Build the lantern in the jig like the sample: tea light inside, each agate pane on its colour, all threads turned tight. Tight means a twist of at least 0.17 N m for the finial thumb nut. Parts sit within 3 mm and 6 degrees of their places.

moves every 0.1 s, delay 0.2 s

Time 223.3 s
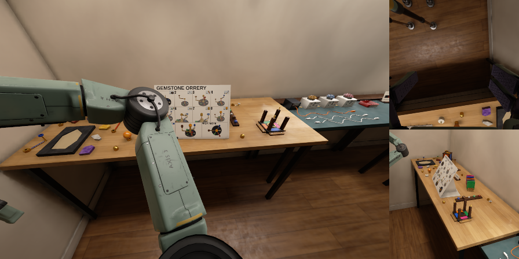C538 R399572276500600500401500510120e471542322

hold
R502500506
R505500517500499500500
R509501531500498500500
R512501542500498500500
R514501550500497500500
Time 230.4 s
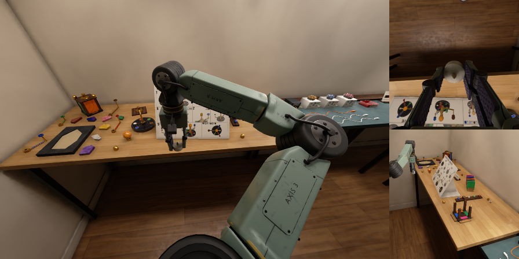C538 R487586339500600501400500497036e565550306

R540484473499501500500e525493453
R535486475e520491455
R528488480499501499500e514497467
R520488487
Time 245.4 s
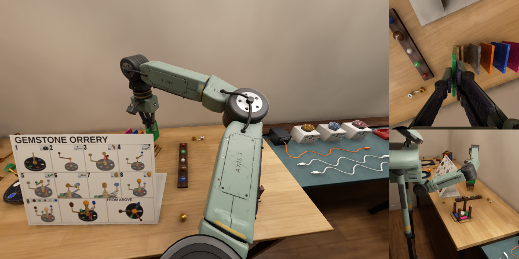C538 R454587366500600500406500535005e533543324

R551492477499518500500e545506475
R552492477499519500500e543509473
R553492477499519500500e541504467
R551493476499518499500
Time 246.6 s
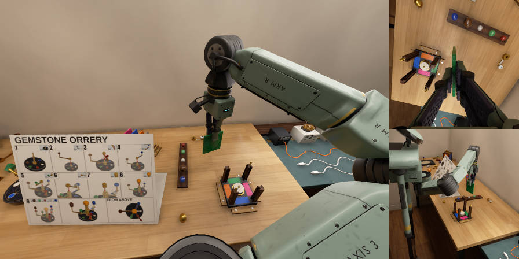C538 R521572335500600501463499593005e579540276

R542503481499515500500
R531512486500511499500
R518519493500507499500
R507520497
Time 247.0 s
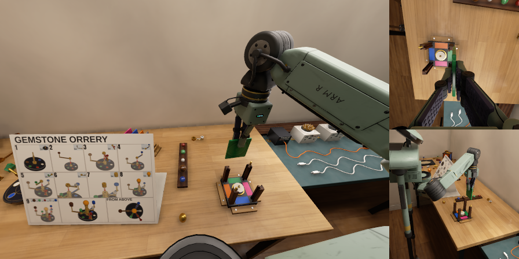C538 R539572326499600500485500599005e585543257

R501516499
R500510500
hold
hold
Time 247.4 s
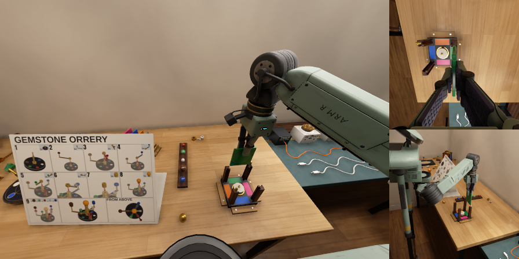C538 R543579325500600500490500599005e587548252

hold
R499501500
R499503500499500500500
R499504501
R500504501
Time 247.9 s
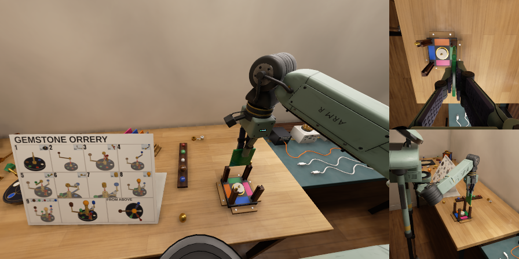C538 R542580325500600500490500599005e587548252

R500504500
R500504499
R500504500
hold
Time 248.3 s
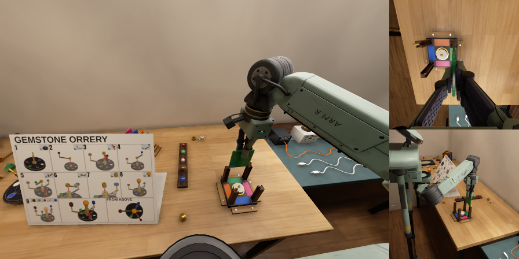C538 R542582325500600499490501599005e588549253

hold
hold
R500508500
R500517500
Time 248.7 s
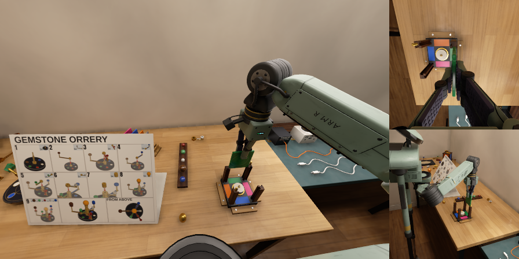C538 R542583325500600499490501599005e588549253

R500524500
R500528500
R500528500e504511497
R500525500
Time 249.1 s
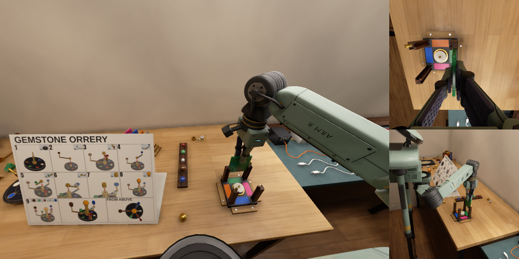C538 R542591325500600499490501599005e589553252

R500521499
R500516499
R500510500
R500506500
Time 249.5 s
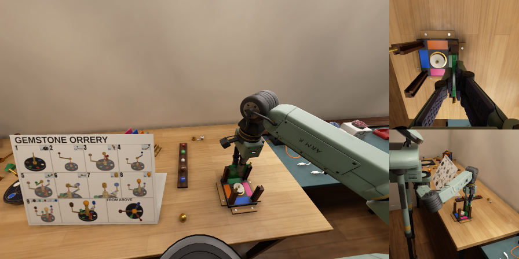C538 R542601325500600499490501599005e591558251

R500503500
hold
hold
R500500500500500500516
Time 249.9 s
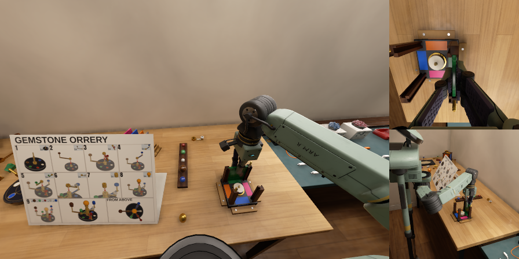C538 R542604325500600499490501599005e591559251

hold
hold
hold
hold
hold
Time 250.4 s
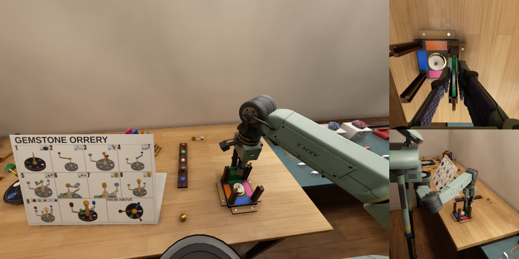C538 R542604325500600499490501599019e591559251

R500494500
R500484500
R499471502500499500500
R498459506500498501500
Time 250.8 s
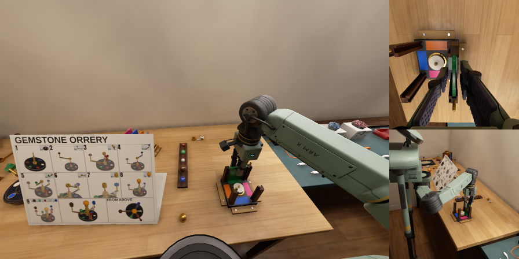C538 R542604325500600499490501599022e591559251

R493459517500495500500
R487469532500491500500
R479483542500488500500
R473495545500486500500
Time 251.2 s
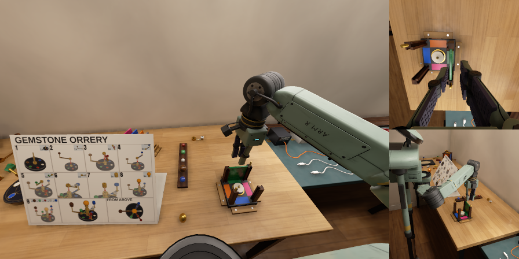C538 R541588328500600500486500599022e588552256

R466501540500485500500
R458502532501484500500
R450503524501484500500
R447503518501485500500e476493539
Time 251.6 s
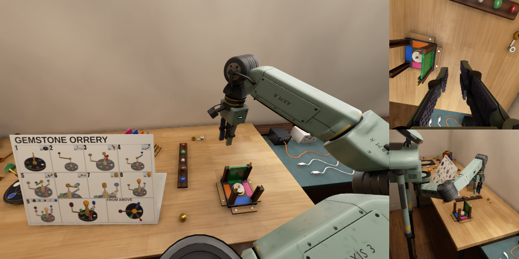C538 R530584346500600499467501594022e582548277

R446503514501485500500
R445503513501485500500
R446503513500486500500
R446503513500486501500
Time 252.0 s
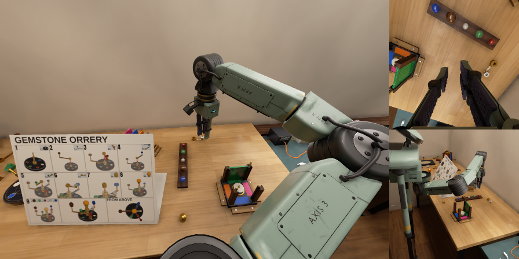C538 R508584354500600499447501585022e572546295

R447503513501485501500
R446502513501485501500
R446502513501486500500
R447503513500486500500
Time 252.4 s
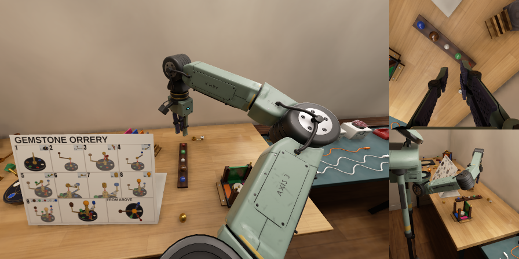C538 R486586360500600499430501571022e558545310

R446503513500485501500
R447503513501486501500
R447502513501486501500
R448502513501486500500
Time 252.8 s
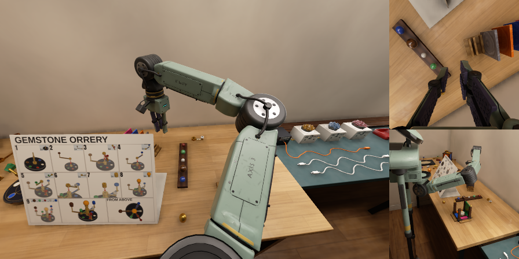C538 R463587365501600499416501555022e539546323

R452504512501487500500
R460507510501489501500
R471511508500492501500
R485515505500496501500
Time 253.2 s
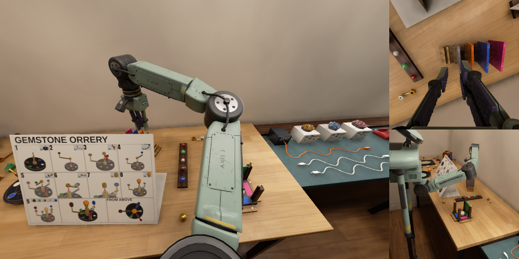C538 R441588370501600500407501537022e518547330

R494515502501498501500
R498511501
R500506501
R500503500
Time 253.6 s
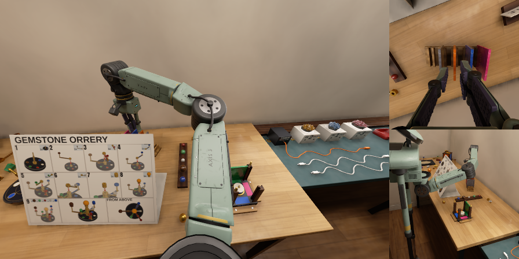C538 R432593372500600499404500529022e511551333

hold
hold
hold
R500509500
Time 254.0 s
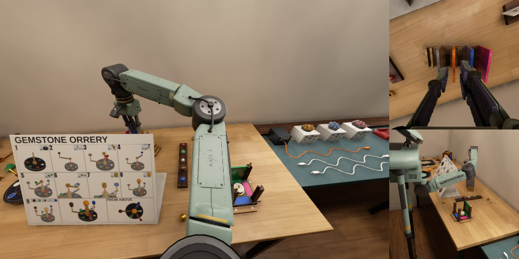C538 R432595373500600500404500529022e511552333

R500519500
R500523500
R500519500
R500513500
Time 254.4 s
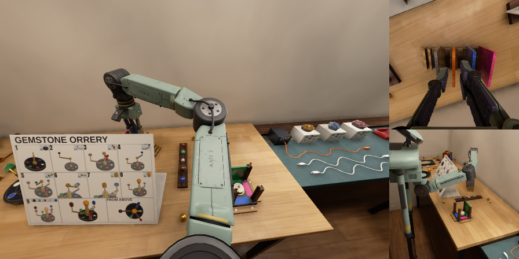C538 R432600373500600500404500529022e512554333

R501509500
hold
R500501500
hold
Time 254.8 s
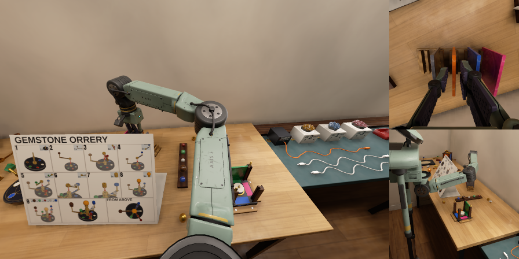C538 R432606373500600500404500529022e513557334

hold
R500500500500500500478
hold
hold
hold
